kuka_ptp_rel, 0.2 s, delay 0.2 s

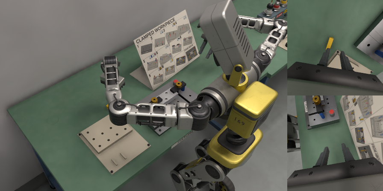R joints 103 84 -98 120 -63 75 -52, 351 -259 150, 4 50 -86, 100 -8 0, 41. L joints 89 45 -88 83 90 -92 -36, 512 259 96, -1 0 -100, -96 -28 1, 33. Torso joints 406. Base. Camera -303 875 1185, 48 -48 -74, -71 -71 1

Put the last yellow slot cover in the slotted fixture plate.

R: PTP_REL {A1 0.01, A2 -0.04, A3 0.00, A4 0.01, A5 -0.02, A6 -0.01, A7 0.05}
L: PTP_REL {A1 -1.80, A2 -0.59, A3 -0.27, A4 -1.41, A5 -0.87, A6 1.78, A7 -1.47}
